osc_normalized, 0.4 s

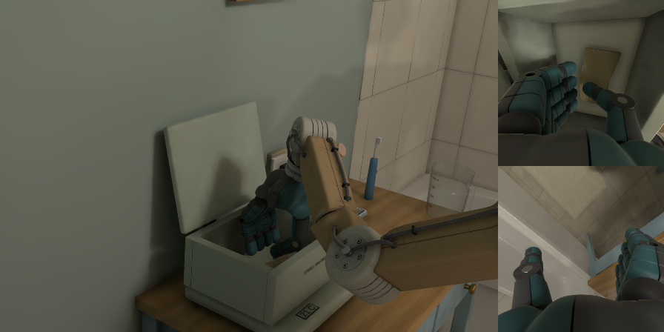R 662 -241 892, -1 0 -100, 0 100 0, 156, tips 0 -96 181, 43 93 184, 14 93 184, -14 93 184, -43 93 184. L 614 526 869, 18 19 -97, -69 -68 -26, 10, tips 0 17 179, 43 -19 183, 14 -19 183, -14 -19 183, -43 -19 183. Camera -551 811 1500, 92 -18 -36, -16 -98 7

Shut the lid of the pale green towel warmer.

[-0.002, 0.001, 0.002, 0.000, 0.000, 0.000, -1.00, 0.000, 0.000, 0.000, 0.000, 0.000, 0.000, 0.000, 0.000, 0.000, 0.000, 0.000, 0.000, 0.000, 0.000, 0.000, 0.032, 0.090, 0.487, 0.216, -0.222, -0.003, 0.50, 0.000, 0.044, 0.003, 0.000, -0.010, -0.004, 0.000, 0.015, -0.010, 0.000, 0.015, -0.010, 0.000, -0.010, -0.004]
